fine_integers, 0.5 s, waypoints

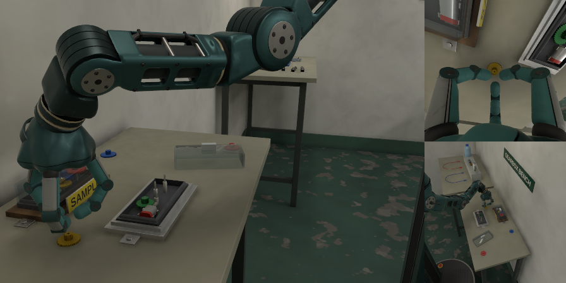R 424 446 30, -1 0 -100, -100 0 1, 18, tips 0 -17 136, 15 8 136, -15 9 137. Base. Camera 37 798 315, 39 -86 -32, -91 -41 1
42403,44553,3034,22134,-22191,-15,1760,0,-1717,13632,1469,848,13642,-1486,858,13676,0,0,0

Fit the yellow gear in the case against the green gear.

42499,44748,572,22145,-22254,-37,1736,0,-1732,13637,1499,819,13637,-1430,823,13667,0,0,-3
